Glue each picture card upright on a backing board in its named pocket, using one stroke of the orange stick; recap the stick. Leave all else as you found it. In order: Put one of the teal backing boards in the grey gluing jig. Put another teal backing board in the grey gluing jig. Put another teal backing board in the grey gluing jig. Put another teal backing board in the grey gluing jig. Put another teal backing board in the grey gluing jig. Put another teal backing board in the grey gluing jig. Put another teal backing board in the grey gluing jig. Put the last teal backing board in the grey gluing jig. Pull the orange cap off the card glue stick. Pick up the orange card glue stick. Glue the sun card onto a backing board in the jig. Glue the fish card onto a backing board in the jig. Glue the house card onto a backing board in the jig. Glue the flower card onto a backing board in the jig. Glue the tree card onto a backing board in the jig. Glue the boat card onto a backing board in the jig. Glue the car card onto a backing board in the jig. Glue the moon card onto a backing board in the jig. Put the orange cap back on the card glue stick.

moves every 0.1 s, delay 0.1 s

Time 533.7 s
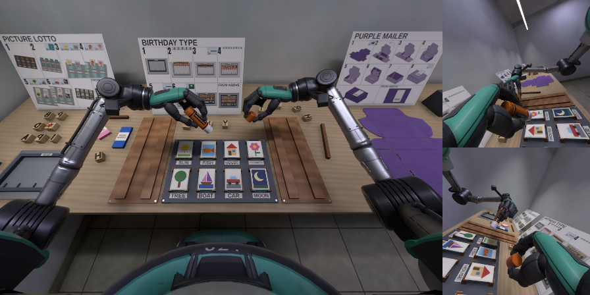C555 R527589348445582483418451531020t515528624i524563626m506563625r490542556l478541551e594580274 L485578334565573482427556461018t516469624i524435625m507437625r490457555l478458550e405584264 E500548

R496479490492508517500 L495483502492492482500
R495480490492508517500 L495484502492492483500
R495479490492508518500 L495483502492492483500
R495480489492508518500 L495484502492492483500
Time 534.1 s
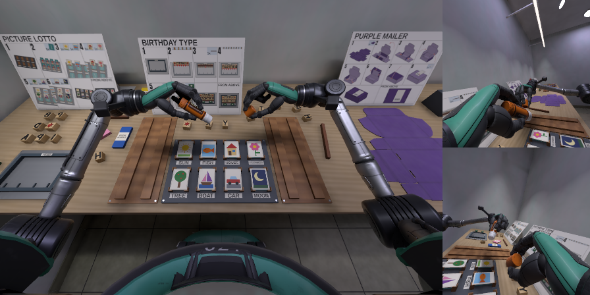C555 R524580344426564483436438545020t515528624i524563626m506563625r490542556l478541551e594585267 L483571335583554484447566447018t516469624i524435625m507437625r490457555l478458550e407589258 E500548

R495480489491507518500 L495484502492492483500t504474490
R495480489491507518500 L499486501492492483500
R495480489492508518500 L504490501492492482500
R494481490492508518500 L510496500492492482500
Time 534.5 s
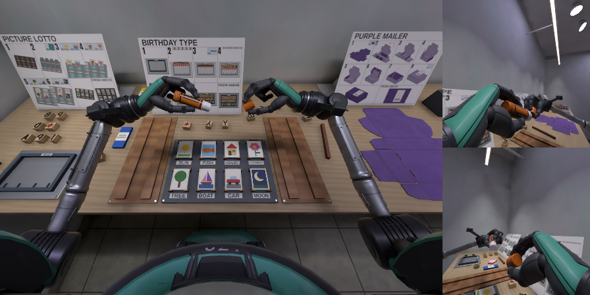C555 R522571340411542485458431559020t515528624i524563626m506563625r490542556l478541551e592591258 L483564336594531489470569435018t516469624i524435625m507437625r490457555l478458550e412594251 E500548

R493481490492508518500 L515500499492492482500
R489486492492508518500 L516502499493493484500
R483493494492508517500 L514501499494494487500
R480499497493507516500 L510501499496496491500
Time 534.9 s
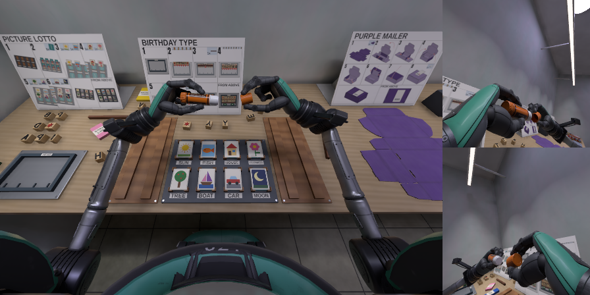C555 R518563337402518493482431570020t515528624i524563626m506563625r490542556l478541551e586597248 L488563337600507497493567426018t516469624i524435625m507437625r490457555l478458550e422600243 E500548

R481501498494506513500 L506501499497497495500
R486501499496505509500 L503500499499499497500
R492501500497503506500
R496500500 L501500500500500500500
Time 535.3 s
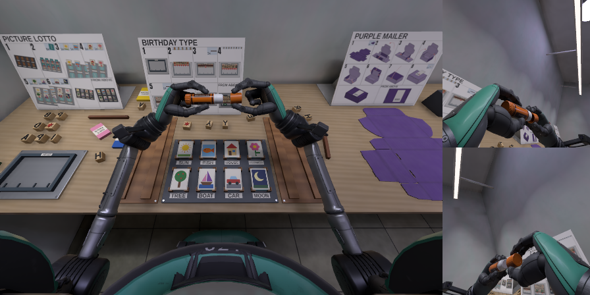C555 R511563336400502500499434576020t515528624i524563626m506563625r490542556l478541551e577602242 L491563336600500500500564424018t516469624i524435625m507437625r490457555l478458550e427602240 E500548

hold
hold
hold
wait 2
R499501500500497504500
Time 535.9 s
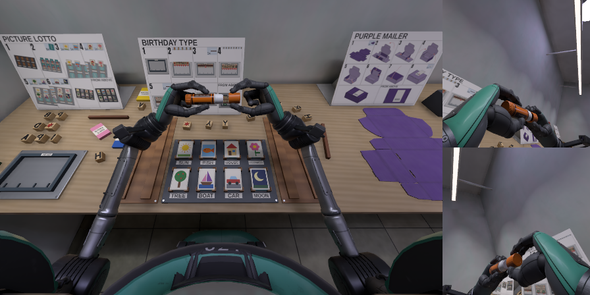C555 R511563336400500501500435576020t515528624i524563626m506563625r490542556l478541551e575603241 L491563336600500500500564423018t516469624i524435625m507437625r490457555l478458550e427602240 E500548

R497503502500493510500e489501508
R495505503500489514500e489500515
R494506504499487516500e487500518
R494506504499486516500
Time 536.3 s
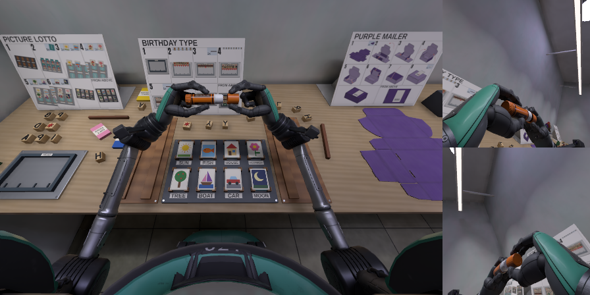C555 R509564337401486490501435576020t515528624i524563626m506563625r490542556l478541551e572603244 L491563336600500500500564423018t516469624i524435625m507437625r490457555l478458550e427602240 E500548

R494506504499486516500
R494505503500488514500
R494504502500491511500t502518495i498487495m500494498
R495502502500494507500
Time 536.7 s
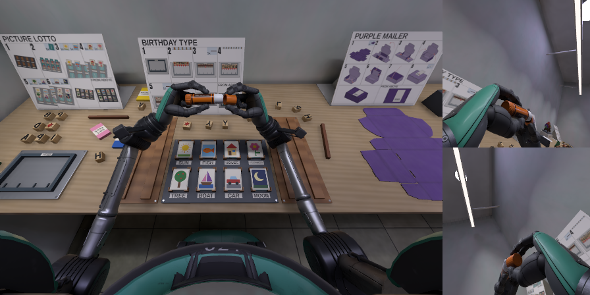C555 R508565338410466473501436577020t515528624i524563626m506563625r490542556l478541551e564603251 L491563336600500500500564423018t516469624i524435625m507437625r490457555l478458550e427602240 E500548

R496500501
R498499499
R499497497500501499500
R500495496
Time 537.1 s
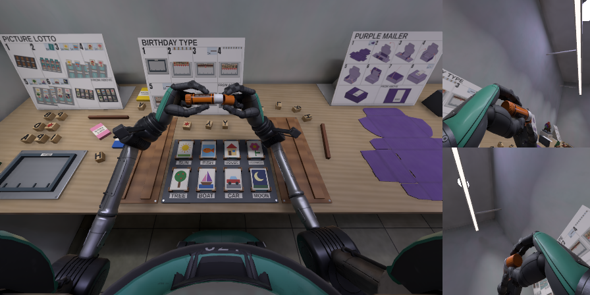C555 R506565338412462470501436577020t514528624i524563625m506563625r490542556l478541551e561602253 L491563336600500500500564423018t516469624i524435625m507437625r490457555l478458550e427602240 E500548

R500494495500504496500
R500495496500508491500
R501495495500511487500
R500494495500512485500
